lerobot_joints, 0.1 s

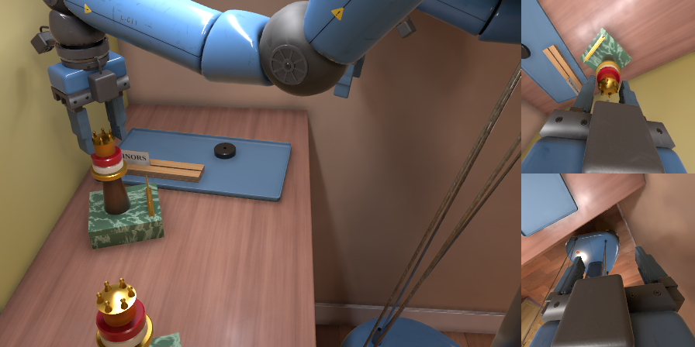R joints 3 -20 127 0 -102 -2, 324 -225 147, 8 0 -100, 0 -100 0, 94. L joints -3 30 72 0 -102 162, 609 187 176, 0 0 -100, 36 93 0, 46. Torso joints 823. Camera 152 677 561, 30 -75 -58, -93 -38 1
{"right_j1.pos": 2.5, "right_j2.pos": -20.1, "right_j3.pos": 126.8, "right_j4.pos": 0.4, "right_j5.pos": -101.8, "right_j6.pos": -2.4, "right_grip.pos": 100, "left_j1.pos": -3.2, "left_j2.pos": 29.7, "left_j3.pos": 72.2, "left_j4.pos": -0.1, "left_j5.pos": -102.0, "left_j6.pos": 162.0, "left_grip.pos": 48, "t1.pos": 822.9}

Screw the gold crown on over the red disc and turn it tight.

{"right_j1.pos": 2.5, "right_j2.pos": -20.1, "right_j3.pos": 126.8, "right_j4.pos": 0.4, "right_j5.pos": -101.8, "right_j6.pos": -2.4, "right_grip.pos": 100, "left_j1.pos": -3.2, "left_j2.pos": 29.8, "left_j3.pos": 72.1, "left_j4.pos": -0.1, "left_j5.pos": -102.0, "left_j6.pos": 167.0, "left_grip.pos": 23, "t1.pos": 823.0}
